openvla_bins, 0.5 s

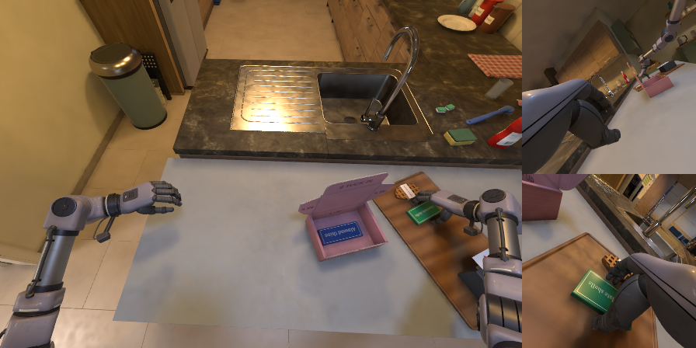R 609 140 778, -1 51 86, -44 -78 45, 72, tips 15 4 125, 24 90 125, 5 91 125, -15 90 122, -37 90 109. L -272 98 651, 61 27 74, -71 60 36, 26, tips 15 -26 125, 22 -67 125, 5 -67 126, -13 -68 122, -32 -68 109. Base. Head 0 58. Camera 1597, 0 -53 -85

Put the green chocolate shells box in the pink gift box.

128 128 128 128 128 128 104 128 137 128 127 117 128 128 116 128 129 116 128 130 117 128 128 128 128 128 128 128 70 128 128 128 128 128 128 128 128 128 128 128 128 128 128 128 128 128 128 128 128
